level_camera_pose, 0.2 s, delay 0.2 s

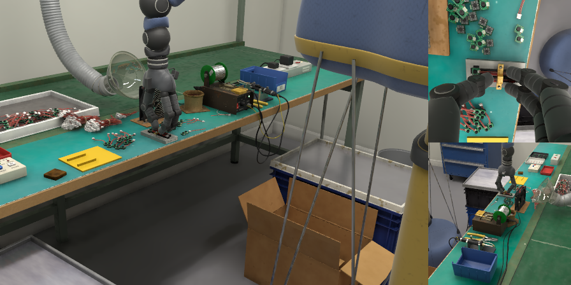R -140 531 1439, 5 100 -2, 77 -5 -64, 19, tips 0 -22 177, 15 20 178, -15 20 178. Camera 574, 2 37 93, 100 -4 0
R465633610505600498577495436019t500500500i500500500m500500500

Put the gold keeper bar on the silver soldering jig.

R466628611505600498575495434043t500487500i500513500m500514500
